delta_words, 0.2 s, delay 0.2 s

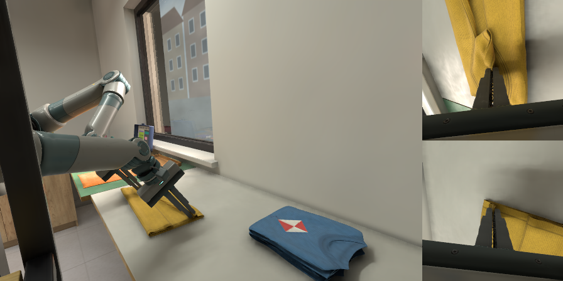R -88 328 631, 47 82 31, -70 57 -43, 3. L -317 322 851, 48 82 32, -70 58 -43, 3. Base. Camera 353, -1 17 99, 100 6 0

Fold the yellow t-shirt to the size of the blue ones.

R right 2 up 2 away 1 open 13 L right 1 up 2 away 1 tipaway 0 open 13 B500500500
